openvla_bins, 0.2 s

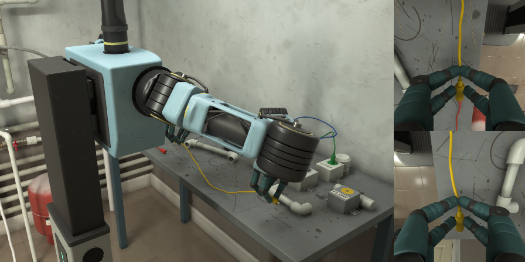R 199 177 1064, 1 93 38, 83 -22 52, 0, tips 19 -8 128, 19 6 128, -19 12 130, -19 -11 130. L -72 34 1425, 4 93 35, -81 24 -54, 0, tips 18 6 128, 19 -5 128, -19 -11 130, -19 12 130. Base. Camera 1511, -2 -93 -38

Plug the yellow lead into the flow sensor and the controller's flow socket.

143 106 129 135 136 137 0 128 128 128 128 128 128 128 128 128 128 128 128 147 110 120 111 124 110 0 128 128 128 128 128 128 128 128 128 128 128 128 128 128 128
